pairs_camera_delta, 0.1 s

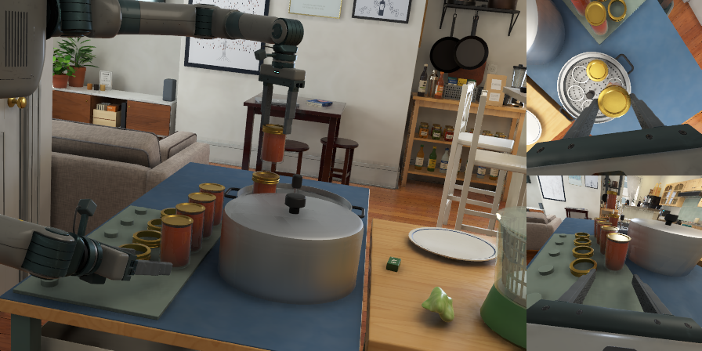R -231 171 1206, 44 18 88, 85 22 -47, 86. L 35 -135 1690, -11 96 25, -73 -25 64, 73. Base. Camera 535, 10 -96 -25

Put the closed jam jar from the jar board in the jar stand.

R: position x=+0 y=+0 z=+0 rotation rx=+0.1 ry=+0.0 rz=-0.1 | L: position x=+2 y=+5 z=+9 rotation rx=+0.3 ry=-2.3 rz=-0.9 grip=-10 | base forward=+0 left=+0 turn_left=+0.0
